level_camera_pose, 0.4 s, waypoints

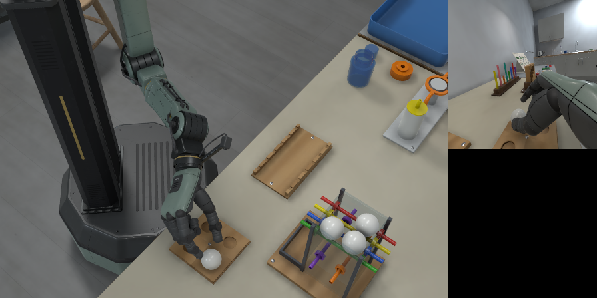R -45 1077 550, 44 64 -63, -60 -31 -74, 27, tips 19 24 149, 20 89 150, 8 52 90, -13 49 79. Base. Camera 1903, -1 80 60, 100 1 0
R489769387544564437440469426027t500500500i500500500m500500500r500500500 B500500500

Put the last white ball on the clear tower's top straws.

R490776385545564437440469426027i500499500m500500499
